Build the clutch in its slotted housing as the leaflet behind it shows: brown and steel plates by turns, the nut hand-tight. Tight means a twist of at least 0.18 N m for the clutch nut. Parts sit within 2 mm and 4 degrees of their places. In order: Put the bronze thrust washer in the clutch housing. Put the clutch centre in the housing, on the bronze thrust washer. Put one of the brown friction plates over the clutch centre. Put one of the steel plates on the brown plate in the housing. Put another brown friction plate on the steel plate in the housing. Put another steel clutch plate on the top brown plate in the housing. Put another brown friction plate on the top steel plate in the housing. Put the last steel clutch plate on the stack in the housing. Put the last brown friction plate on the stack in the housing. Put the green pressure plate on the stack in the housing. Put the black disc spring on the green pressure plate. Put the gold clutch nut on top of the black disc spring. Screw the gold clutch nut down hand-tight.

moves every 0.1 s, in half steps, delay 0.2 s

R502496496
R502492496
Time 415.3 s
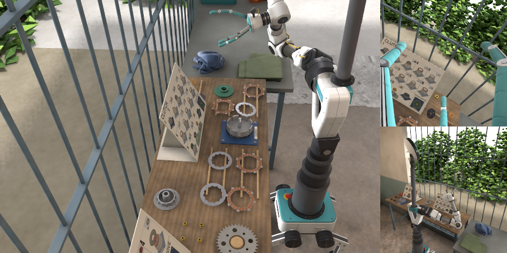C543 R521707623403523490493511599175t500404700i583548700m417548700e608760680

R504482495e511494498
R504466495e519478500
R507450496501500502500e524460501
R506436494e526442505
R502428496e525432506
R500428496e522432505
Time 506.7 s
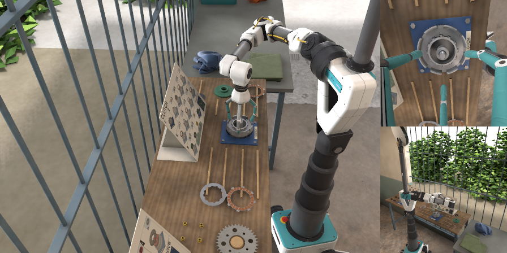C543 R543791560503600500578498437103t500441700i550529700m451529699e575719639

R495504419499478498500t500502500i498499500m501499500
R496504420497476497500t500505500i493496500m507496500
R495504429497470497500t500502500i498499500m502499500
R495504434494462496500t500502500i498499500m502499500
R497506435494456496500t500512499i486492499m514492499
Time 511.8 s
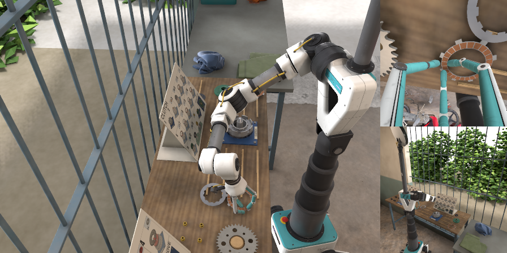C543 R537812458526597503538487591017t500484699i513508699m488507700e532741544

R503504501t500505500i496497500m504497500
Rt500505500i496497500m505497500
Rt500505500i501500500m505497500
Rt500505500i501500500
Rt500502499i496497498m504498498
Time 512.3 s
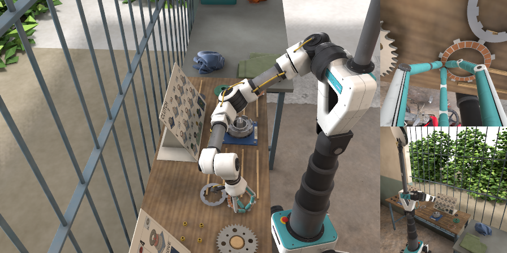C543 R537812458526597503538487591005t500491699i508505700m493504700e532741544

Rt500507497i489493496m509495495
Rt500512495i483490493m515491492
Rt500514495i483489493m515491493
hold
Rt500513495
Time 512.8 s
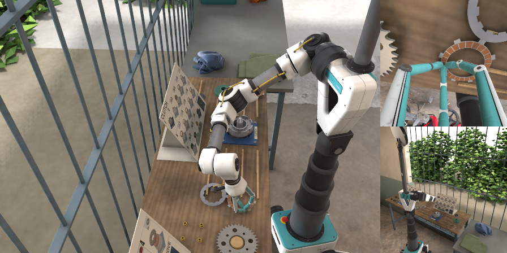C543 R537812458526597503538487591000t500492699i506506699m499500697e532741544

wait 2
R503494501
R503486501
R502478499
R501474497t500509497i491490495m507496497
R502480499t500498500i503497500m498501502
R502488499t500502499i498495498m501500500
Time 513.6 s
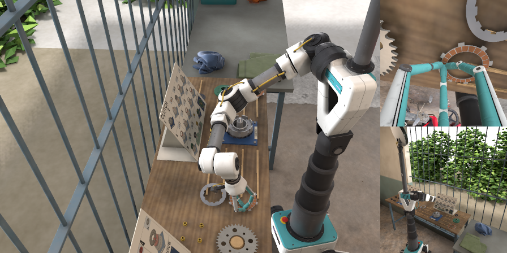C543 R537810458526597503538487591000t500492699i504507699m499500697e532740544

R502494499t500508497i491491496m508496497
Rt500514495i483489493m515492493
Ri483490492m516492492
Ri484491493
hold
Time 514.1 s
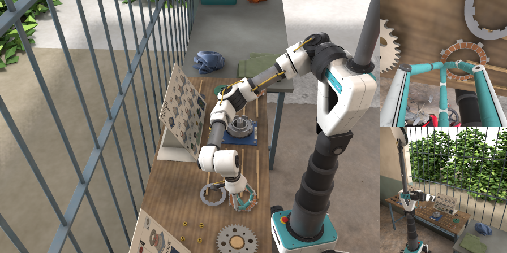C543 R537808458526597503538487591000t500493698i505503699m497500699e531740544

hold
Rt500511496i486491493m515493493
Rt500502499i497498498m503499498
Rt500501500i498498499m502499499
R504498499500504500500t500501500i499498499m501500499
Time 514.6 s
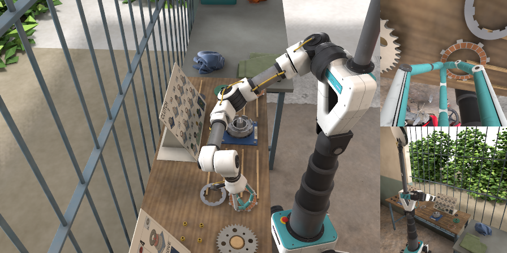C543 R537808458526597503538487591000t500493698i505503699m497500698e531740544

R504500499500508500500t500499500i501499500m499501500
R504500499500512500500t500494500i506503501m492505501
R504500499500514500500t500497501i503502501m495503501
R504500499500516500500t500494501i506504501m492505501
R506500498500516500500t500498500i502502500m497502500e507514508
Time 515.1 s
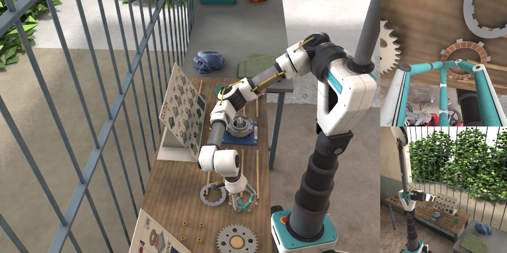C543 R537808458526597502542487590007t500488699i509504699m492504699e532741545

R506500498500514500500t500494500i506504500m494504500
R506500498500510500500t500495500i505503500m495503500
Rt500496500i504503500
hold
R502504499
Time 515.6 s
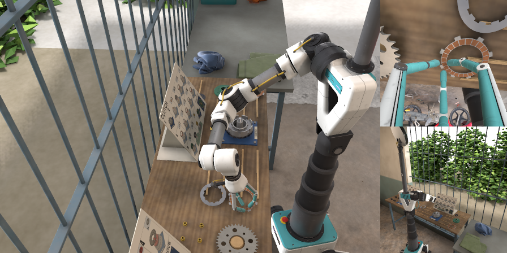C543 R537808458526596499551487585024t500481700i516509700m484509700e533743546

R502512499
R502518499
R501520497
R501516497
hold
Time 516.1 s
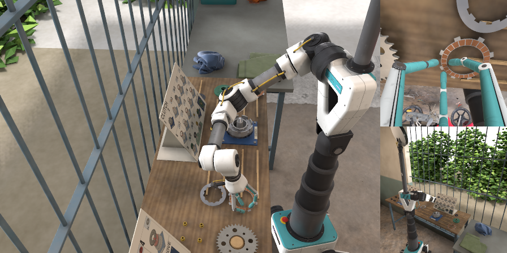C543 R537811458526596499551487585026t500480699i517510700m483509700e533743546

hold
Rm501500500
Rt500504500i497497500m505498500
hold
Ri497497500m505497500
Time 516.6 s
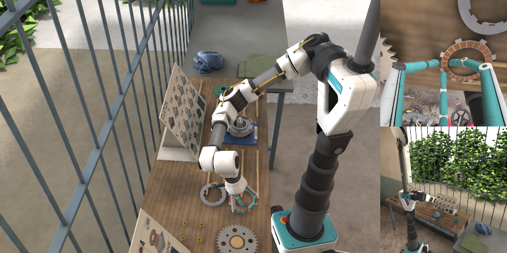C543 R537812458526597499551487585024t500482699i516510699m484509700e533744546

Rt500504501i497497501m504497500
Rm504497500
Rt500504501i497497501m505497500
Rt500505500i496497500m505498500
Rt500506500i496497500m505498500
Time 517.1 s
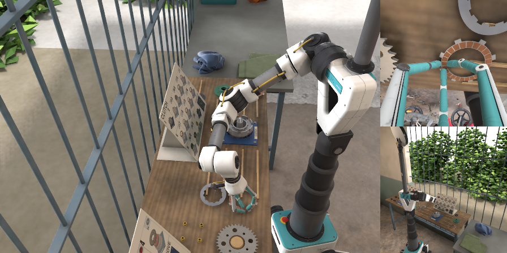C543 R537812458526597499551487585010t500488700i511507700m492505700e533744546

Rt500506500i495496500m505497500
Rt500506500
R504504500t500501499i495496499
Rt500504498i496496498m503498498
Rt500508497i491493496m508495496
Rt500511496i488492494m512493494
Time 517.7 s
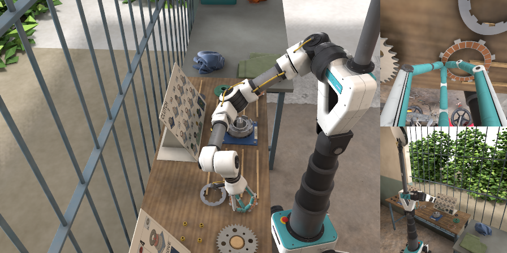C543 R537812458526597499551487585002t500492700i507505700m496502700e533744546

Rm511494495
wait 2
R504498500
R504494500
R504488500
R504484499t500509497i490492496m507495497
R502480499t500507498i493494497m504497498
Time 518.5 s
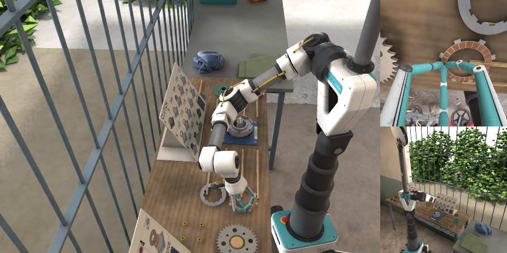C543 R537811458526597499551487585000t500492700i507506700m498501698e533743546

R502482499m504497499
Rt500506498i494494497
hold
hold
hold
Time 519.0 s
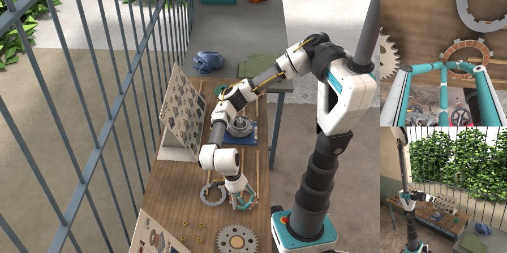C543 R537809458526597499551487585000t500493700i507507700m498502699e533742546

R501498504499502498500
R501498508500502496500
R502498516499500492500
R503496518498500490500
R502496523498500488500
R502496523500500487500
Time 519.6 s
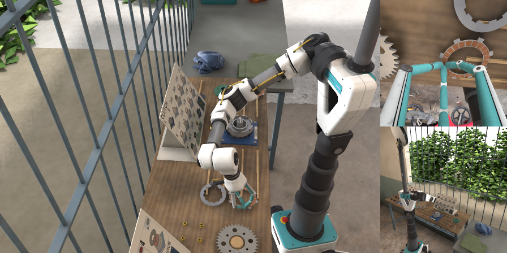C543 R537808460529596499551486585000t500493700i507507700m498502699e533743549

R501498521500500487500
R502498516500500489500
R502498510
hold
hold
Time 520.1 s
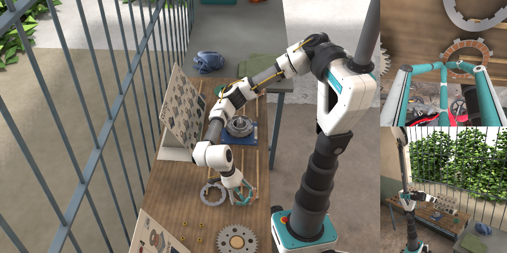C543 R538808464537593498550483585000t500493700i507507700m498502699e533744552

R502498499500500500500
hold
hold
hold
R510498503501500504500
R517500506505500507500
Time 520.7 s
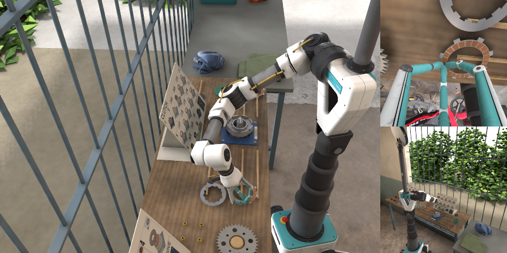C543 R538808464537593498550482585000t500493700i507507700m498502699e533744552

R526500512507500508500
R531502514508500510500
R533500515
R534502517504500505500
R529502515
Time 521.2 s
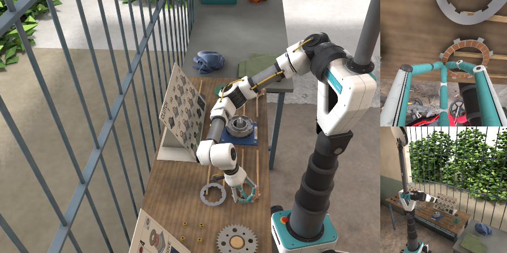C543 R542808467533595501551482584000t500493700i507507700m498502699e533744554

R521504511
Rt500502499i498496498m500500499
R507502502t500494500i505500499m492504500
Rt500489500i509503500m487507500
Rt500489500i510504500m488507500
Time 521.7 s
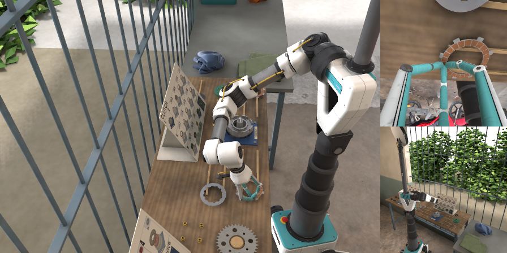C543 R545809469532595502551482584003t500491699i508506699m496503699e534745556

Ri506503500
Ri502501500m497502500
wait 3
R502488499
R503478501t500498500i502501500m498501500
R501472504499498503500
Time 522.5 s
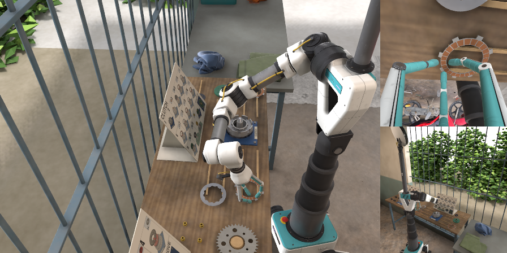C543 R546809469532595502551481584026t500480699i517509699m484510699e534745556

R502474506499496503500t500498500i502502500m497501500
R503480507500492504500t500496500i504502500m496502500
R505486507498490507500t500497500i502501500m497501500
R505488507499488509500t500493500i506503500m494503500
R505490509497488510500t500498500i502501500m498501500
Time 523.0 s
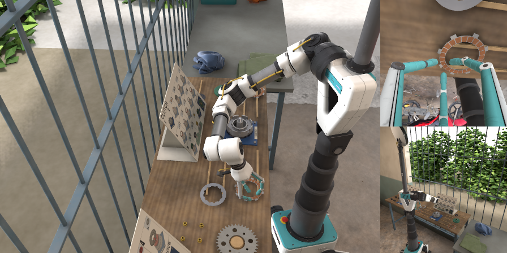C543 R546805471530595502549483586034t500476700i520512700m480512699e533743557

R505490509497488510500t500493500i506504500m494504500
R506492511497488510500t500498500i502502500m498502500
R506492511499488509500t500493500i507504500m494504500
R504494511499488509500t500498500i502501500m498501500
R504492511499488509500t500493500i506503500m494503500
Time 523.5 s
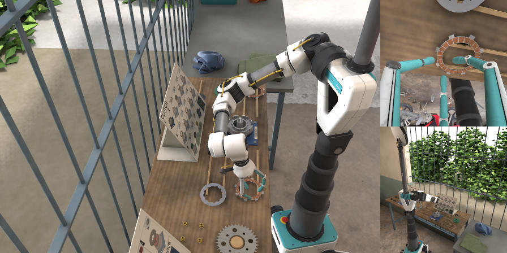C543 R546803473524597502543488590048t500469700i526515700m474515699e532742559

R504492511497488510500t500498500i502501500m498501500
R506492511497486510500t500493500i506504500m494504500
R506494511497486510500t500498500i502501500m498501500
R506494511499486509500t500493500i506504500m494504500
R504492511499488509500t500498500i502501500m498501500
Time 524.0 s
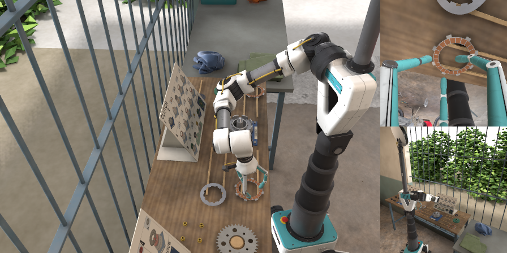C543 R546802475517598502535492593063t500461700i533519700m467519699e531740562

R504492511499488509500t500493500i507504500m493504500
R504492511497488510500t500498500i502501500m498501500
R504494511497488510500t500493500i507504500m493504500
R504492511497488510500t500498500i502501500m498501500
R506492511497488510500t500493500i507504500m493504500
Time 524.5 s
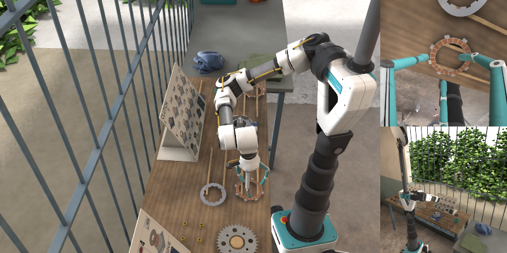C543 R546801478511599502527495596077t500455700i539523700m461522699e530738564

R506492511499488509500t500498500i502501500m498501500
R506494511499488509500t500493500i506503500m494504500
R504494511499488509500t500498500i502501500m498501500
R504494511496488508500t500493500i507504500m493504500
R504494511496488508500t500489500i510506500m490505500
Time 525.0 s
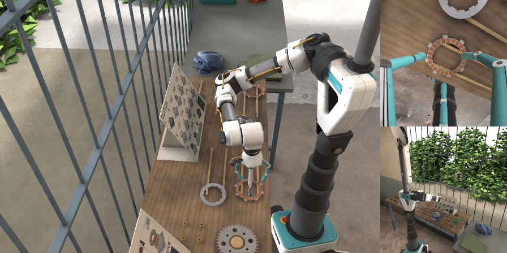C543 R546800480504600501519498598093t500447700i545526700m454527699e530737567

Rt500486500i512507500m488507500
hold
hold
hold
hold
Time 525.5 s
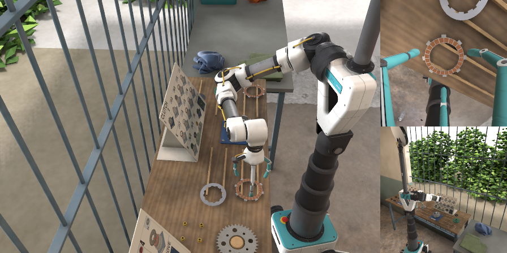C543 R546800482500600500513500599123t500432700i559534700m441534699e530736569

R502508499
R502520499500498500500
R499540498500496500500
R499554498
R499556498
R502548499501498502500e515524507
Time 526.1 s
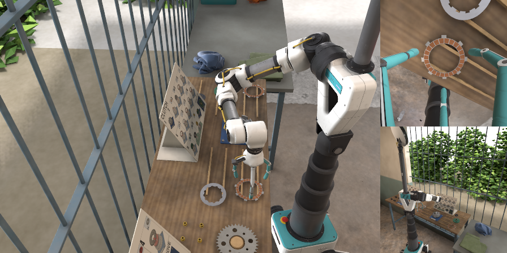C543 R546805482500600500512500599123t500432700i559534700m441534699e531738569

R500534500
R502524499
hold
R501506497500500500500
hold
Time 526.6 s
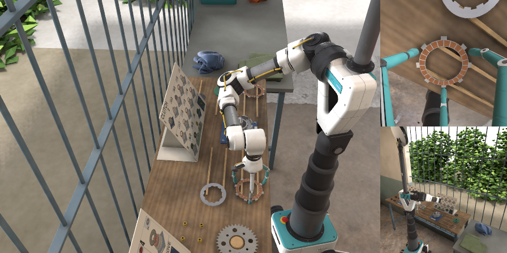C543 R545812482500600500511500599123t500432700i559534700m441534699e533741570

R504500499
Ri501500500
Rm499500500
Rt500505500i496497500m505497500
Rt500511500i491495500m510494500
Rt500511500i490494500m510494500
Rt500501500i497499500m503498500
hold
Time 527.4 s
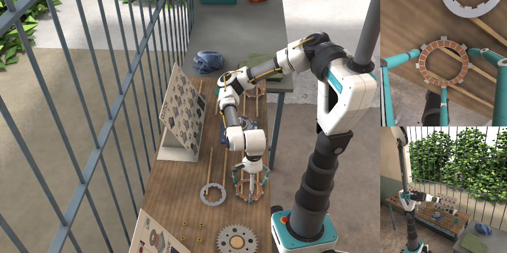C543 R546812482500600500511500599112t500439700i555532699m446531699e533741570

hold
Ri499500500m501499500
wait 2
R501490497
R502480499
R501466504
R502460512
R501460525500498500500
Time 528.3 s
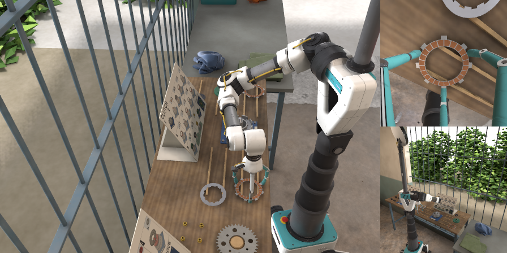C543 R546811482500600500511500599112t500438700i555532699m446531699e532740570

R501464542
R502466570500494500500
R501466596500492500500
R503462616502490499500
R501462628502490499500
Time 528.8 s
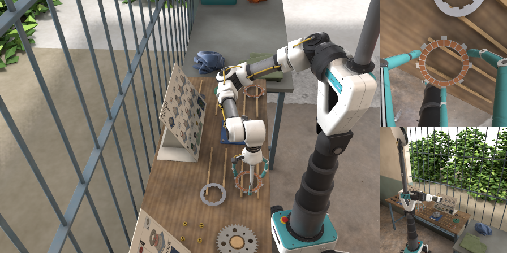C543 R545804490500600500509500600112t500438700i555532699m446531699e532736580

R500460632502490499500
R501462634502490499500
R502462636502490499500
R503462635502490499500
R503462633500490500500
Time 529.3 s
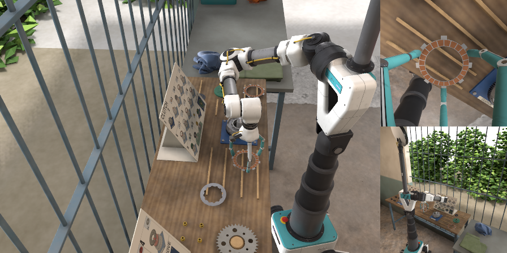C543 R545796516500600500502500600112t500438700i555532699m446531699e541726607

R501462634500490500500
R501464634500490500500
R500468632502490499500
R502476621502490499500
R502488608
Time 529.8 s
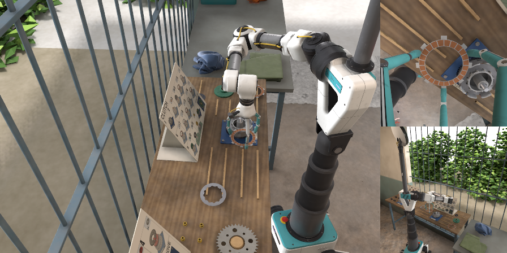C543 R545789544500600499495501600112t500438700i555532699m446531699e561712633

R501506596502494499500
R502522587502494499500
R502528568
R501524549501496502500
R501514525
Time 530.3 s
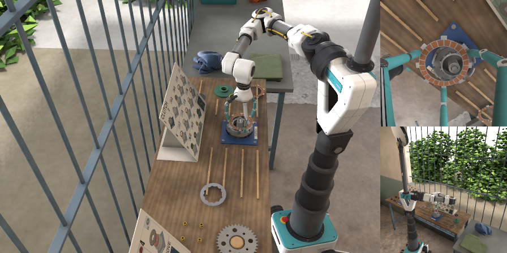C543 R545790565501600500490500599112t500438700i555532699m446531699e581702645

hold
hold
hold
R504502499
R504508499500498500500
R504512499
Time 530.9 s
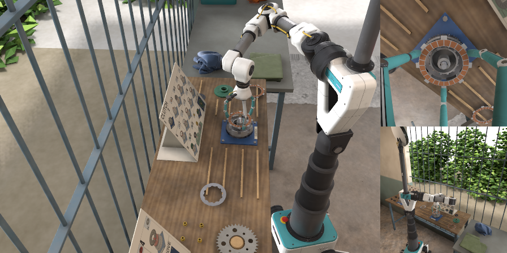C543 R545792570500600500488500599112t500438700i555532699m446531699e584701647

R504514499
R504514499
R503512497
R501508497
hold
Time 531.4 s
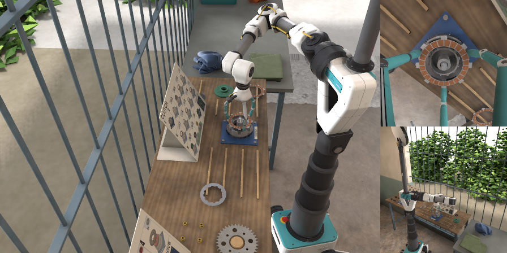C543 R545795570500600500488500599112t500438700i555532699m446531699e584701646

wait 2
Rm501500500
Ri500501500m500501500
Rt500499500i501501500m499501500
Rt500498500i502501500m498501500
Rt500497500i503501500m498501500
